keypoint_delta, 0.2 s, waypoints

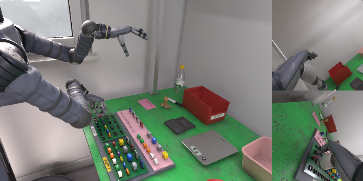R -185 628 898, 24 90 -37, 93 -10 36, 0, tips 14 40 124, 24 53 125, 6 54 125, -10 43 56, -22 42 52. L 7 229 901, 66 74 13, -73 67 -15, 96, tips 15 12 123, 21 -106 124, 4 -106 125, -13 -107 122, -28 -104 102. Base. Camera 1421, 1 46 89, 100 -3 0

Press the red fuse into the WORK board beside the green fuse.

R500510499498500498498500498t510547466i493474485m498474483r500500500l500500499 L501500501500501500500501500
